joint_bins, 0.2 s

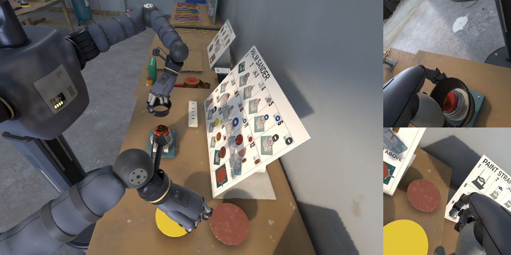R joints 72 50 -63 103 54 -80 48, 602 -238 153, 0 0 -100, 100 0 0, 38, tips 15 11 114, 15 84 115, 6 43 74, -10 40 66, -21 39 59. L joints 111 57 -111 114 133 -66 -69, 397 166 158, 0 1 -100, 40 92 1, 86, tips 15 4 125, 24 -98 126, 6 -96 125, -10 -42 56, -22 -42 51. Torso joints 682. Base. Camera 624 -430 656, -10 70 -70, 98 20 6

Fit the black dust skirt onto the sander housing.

128 128 128 128 128 127 128 101 128 128 128 128 128 128 128 128 128 128 128 128 128 128 128 119 100 139 112 133 127 124 189 128 128 128 128 128 128 128 128 128 128 128 128 128 128 128 128 128 128 128
